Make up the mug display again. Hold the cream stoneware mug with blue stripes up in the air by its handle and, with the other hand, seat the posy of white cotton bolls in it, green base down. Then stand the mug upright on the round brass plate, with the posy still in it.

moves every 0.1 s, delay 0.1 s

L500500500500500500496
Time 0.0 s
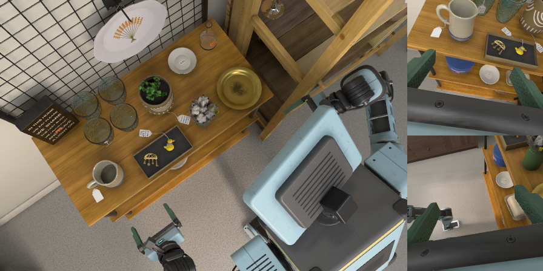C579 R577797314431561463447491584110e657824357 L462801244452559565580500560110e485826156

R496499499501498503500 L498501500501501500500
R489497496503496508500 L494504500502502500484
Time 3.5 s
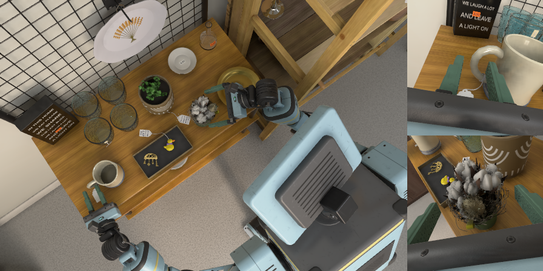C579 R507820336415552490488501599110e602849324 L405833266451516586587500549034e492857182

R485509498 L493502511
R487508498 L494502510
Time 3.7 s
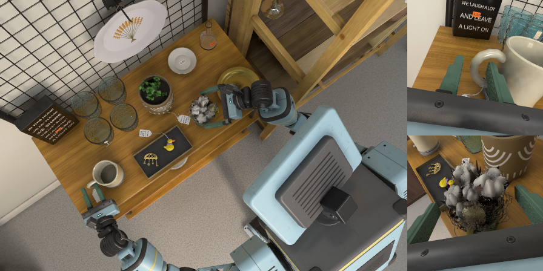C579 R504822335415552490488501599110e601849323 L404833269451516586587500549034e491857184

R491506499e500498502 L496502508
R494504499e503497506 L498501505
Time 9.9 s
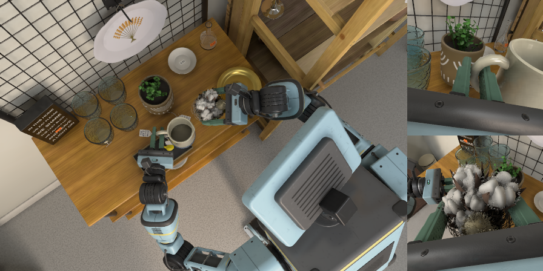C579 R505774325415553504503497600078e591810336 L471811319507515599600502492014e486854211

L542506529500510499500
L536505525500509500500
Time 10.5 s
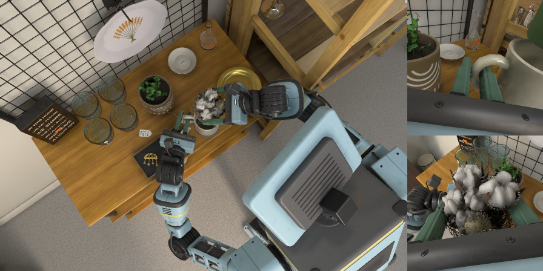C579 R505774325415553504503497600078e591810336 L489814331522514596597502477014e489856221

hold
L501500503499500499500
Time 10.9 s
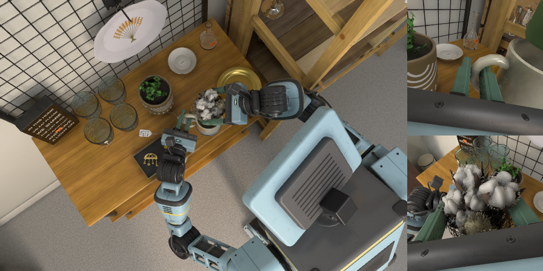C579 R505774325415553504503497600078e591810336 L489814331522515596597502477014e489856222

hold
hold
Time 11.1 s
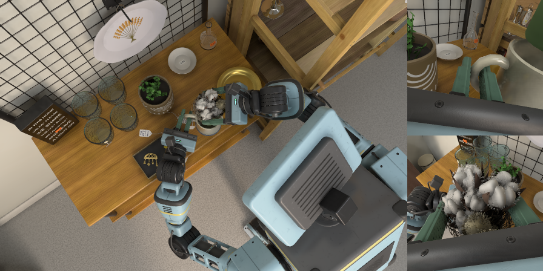C579 R505774325415553504503497600078e591810336 L489814331522515596597502477014e489856222

L501501503
L502502505
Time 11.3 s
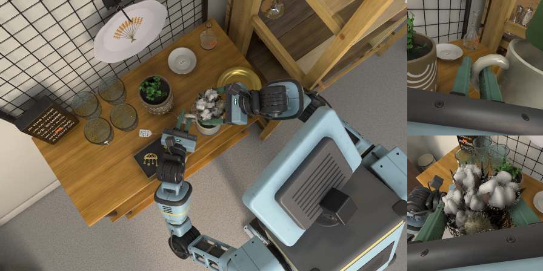C579 R505774325415553504503497600078e591810336 L489814332522515596597502477014e489856222

hold
hold
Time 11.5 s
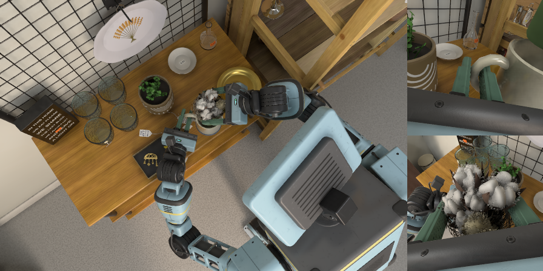C579 R505774325415553504503497600078e591810336 L490814332522515596597502477014e489856222

hold
hold
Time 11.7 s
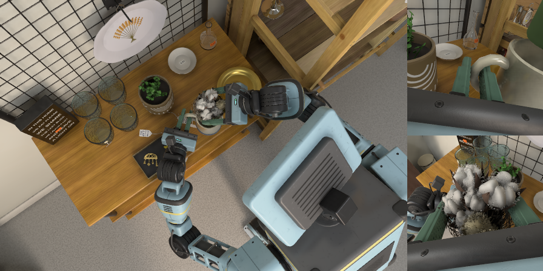C579 R505774325415553504503497600078e591810336 L490814332522515596597502477014e489856222

hold
hold
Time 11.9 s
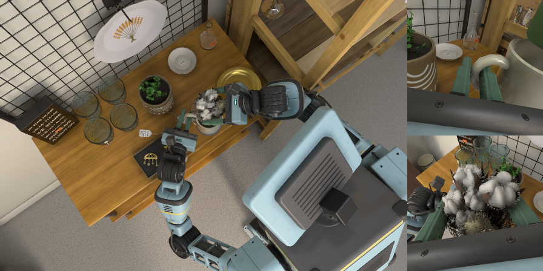C579 R505774325415553504503497600078e591810336 L490814332522515596597502477014e489856222

hold
hold
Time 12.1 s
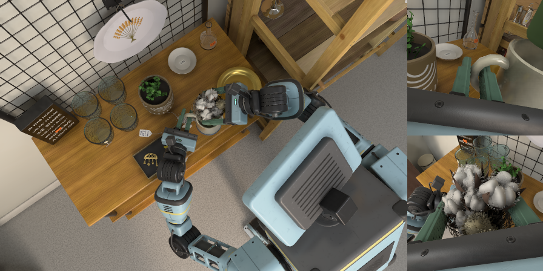C579 R505774325415553504503497600078e591810336 L490814332522515596597502477014e489856222

hold
hold
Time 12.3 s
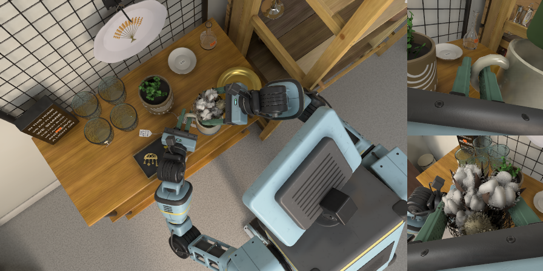C579 R505774325415553504503497600078e591810336 L490814332522515596597502477014e489856222

hold
hold
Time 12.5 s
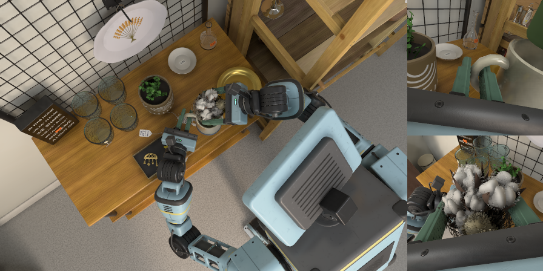C579 R505774325415553504503497600078e591810336 L490814332522515596597502477014e489856222

hold
hold
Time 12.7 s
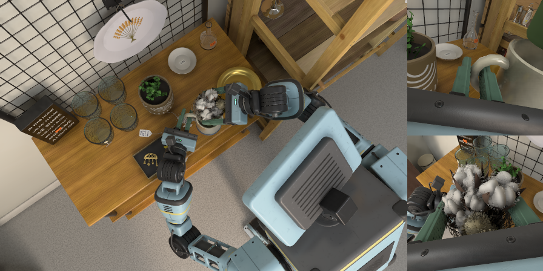C579 R505774325415553504503497600078e591810336 L490814332522515596597502477014e489856222

hold
hold
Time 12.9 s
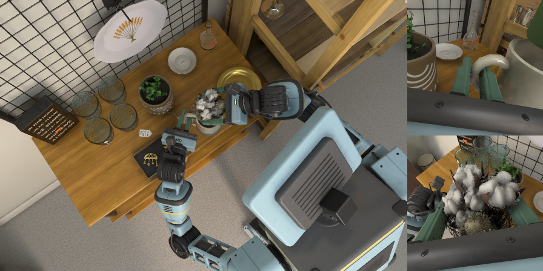C579 R505774325415553504503497600078e591810336 L490814332522515596597502477014e489856222

hold
hold
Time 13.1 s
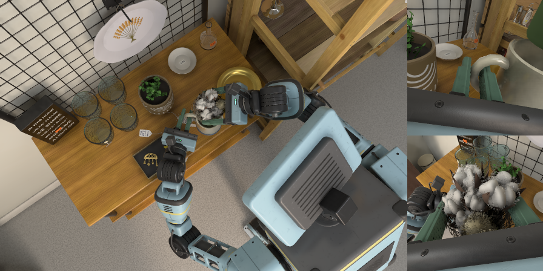C579 R505774325415553504503497600078e591810336 L490814332522515596597502477014e489856222

hold
hold
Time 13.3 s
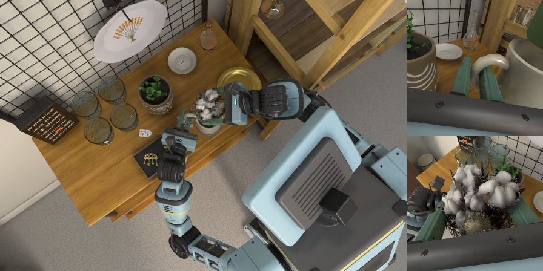C579 R505774325415553504503497600078e591810336 L490814332522515596597502477014e489856222

hold
hold
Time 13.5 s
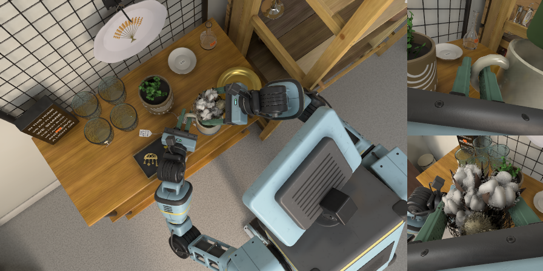C579 R505774325415553504503497600078e591810336 L490814332522515596597502477014e489856222

hold
hold
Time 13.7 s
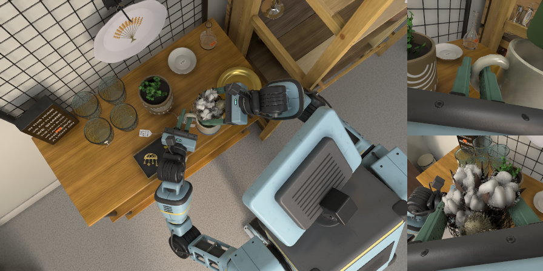C579 R505774325415553504503497600078e591810336 L490814332522515596597502477014e489856222

hold
hold
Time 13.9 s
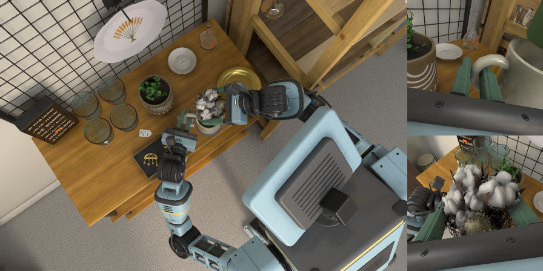C579 R505774325415553504503497600078e591810336 L490814332522515596597502477014e489856222

hold
hold
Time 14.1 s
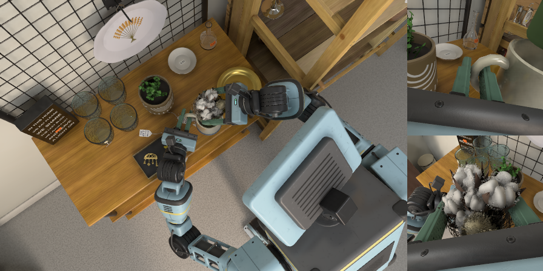C579 R505774325415553504503497600078e591810336 L490814332522515596597502477014e489856222

hold
hold
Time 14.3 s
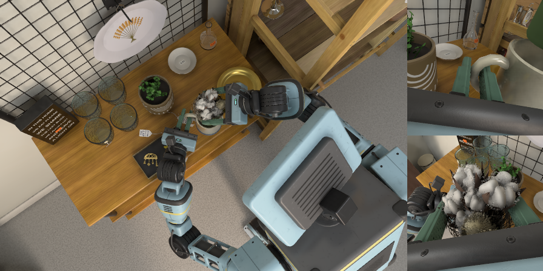C579 R505774325415553504503497600078e591810336 L490814332522515596597502477014e489856222

hold
hold
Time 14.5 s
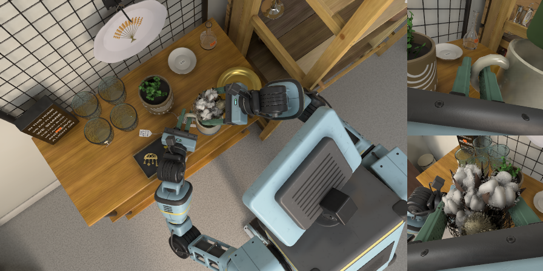C579 R505774325415553504503497600078e591810336 L490814332522515596597502477014e489856222

hold
hold
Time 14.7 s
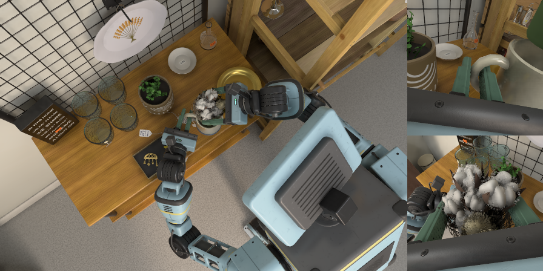C579 R505774325415553504503497600078e591810336 L490814332522515596597502477014e489856222

hold
hold
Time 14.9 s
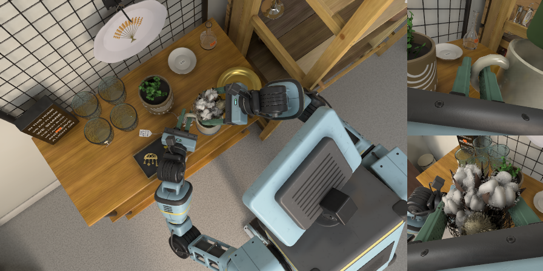C579 R505774325415553504503497600078e591810336 L490814332522515596597502477014e489856222

hold
hold
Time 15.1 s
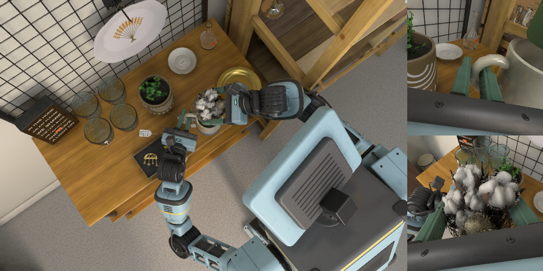C579 R505774325415553504503497600078e591810336 L490814332522515596597502477014e489856222

hold
hold
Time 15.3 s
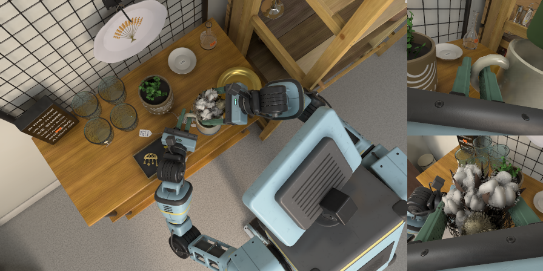C579 R505774325415553504503497600078e591810336 L490814332522515596597502477014e489856222

hold
hold
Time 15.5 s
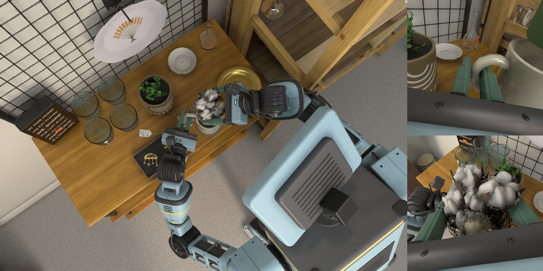C579 R505774325415553504503497600078e591810336 L490814332522515596597502477014e489856222

hold
hold
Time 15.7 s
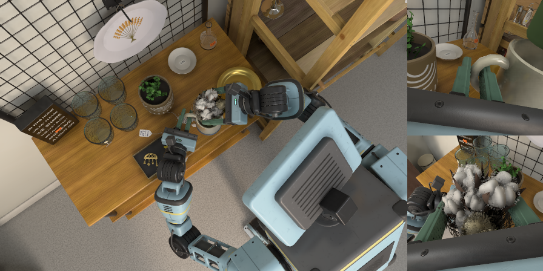C579 R505774325415553504503497600078e591810336 L490814332522515596597502477014e489856222

hold
hold
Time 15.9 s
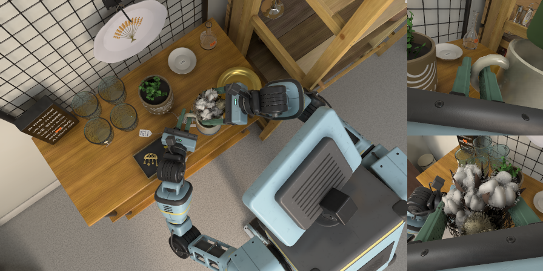C579 R505774325415553504503497600078e591810336 L490814332522515596597502477014e489856222

hold
hold
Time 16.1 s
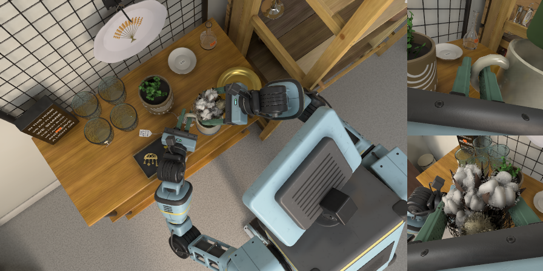C579 R505774325415553504503497600078e591810336 L490814332522515596597502477014e489856222

hold
hold
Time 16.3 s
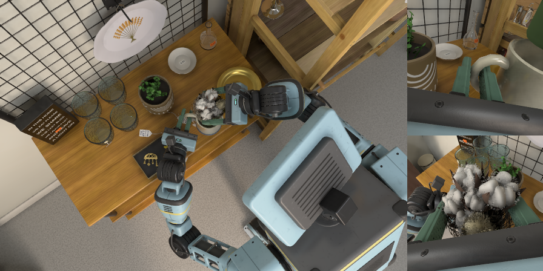C579 R505774325415553504503497600078e591810336 L490814332522515596597502477014e489856222

hold
hold
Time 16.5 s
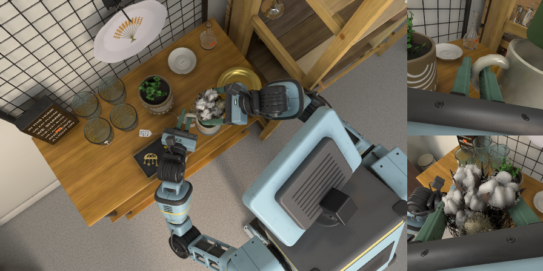C579 R505774325415553504503497600078e591810336 L490814332522515596597502477014e489856222

hold
hold
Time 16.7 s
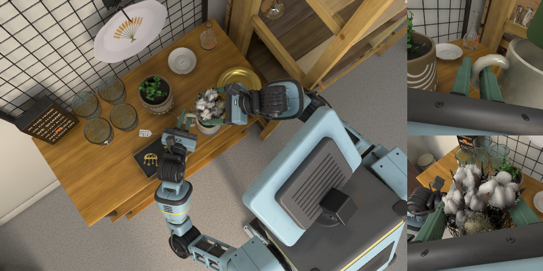C579 R505774325415553504503497600078e591810336 L490814332522515596597502477014e489856222

hold
hold
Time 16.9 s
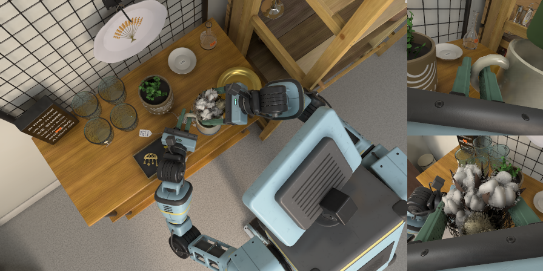C579 R505774325415553504503497600078e591810336 L490814332522515596597502477014e489856222

hold
hold
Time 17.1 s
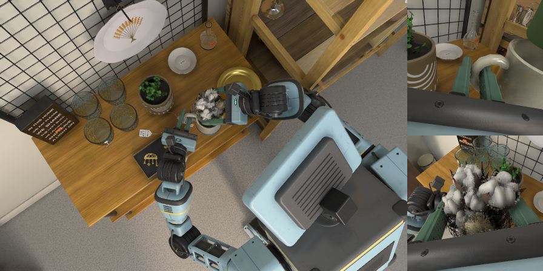C579 R505774325415553504503497600078e591810336 L490814332522515596597502477014e489856222

hold
hold
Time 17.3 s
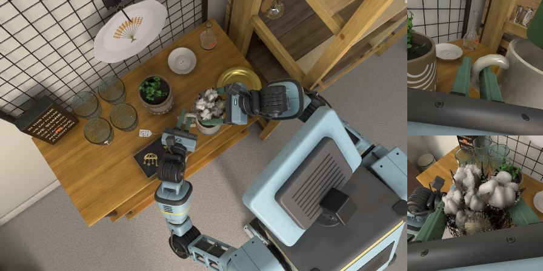C579 R505774325415553504503497600078e591810336 L490814332522515596597502477014e489856222

hold
hold
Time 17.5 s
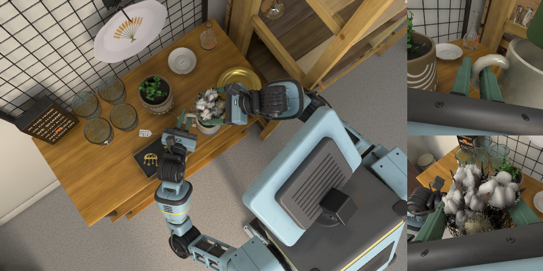C579 R505774325415553504503497600078e591810336 L490814332522515596597502477014e489856222

hold
hold
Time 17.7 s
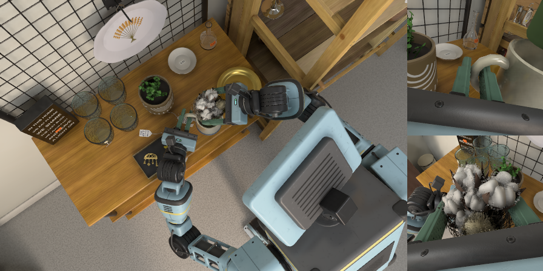C579 R505774325415553504503497600078e591810336 L490814332522515596597502477014e489856222

hold
hold
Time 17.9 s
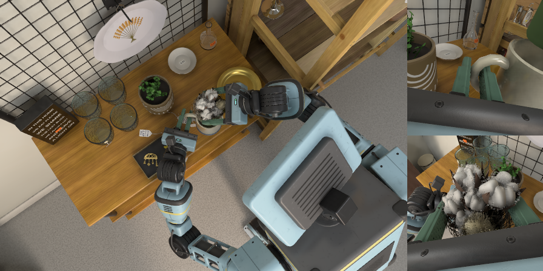C579 R505774325415553504503497600078e591810336 L490814332522515596597502477014e489856222

hold
hold
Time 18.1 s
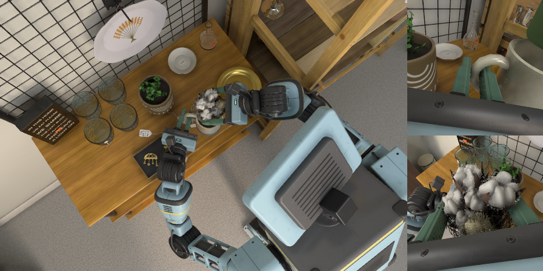C579 R505774325415553504503497600078e591810336 L490814332522515596597502477014e489856222

hold
hold
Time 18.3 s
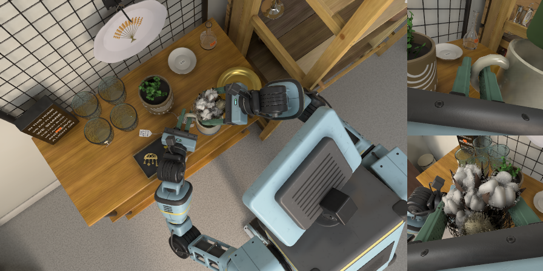C579 R505774325415553504503497600078e591810336 L490814332522515596597502477014e489856222

hold
hold
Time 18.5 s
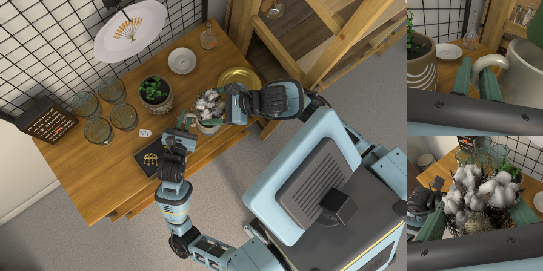C579 R505774325415553504503497600078e591810336 L490814332522515596597502477014e489856222

hold
hold
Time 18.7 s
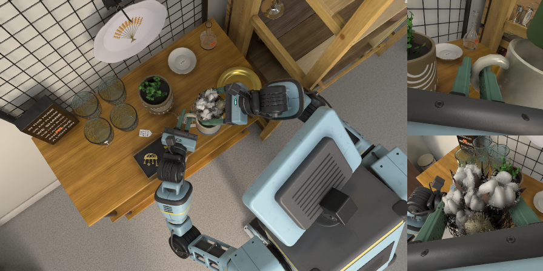C579 R505774325415553504503497600078e591810336 L490814332522515596597502477014e489856222

hold
hold
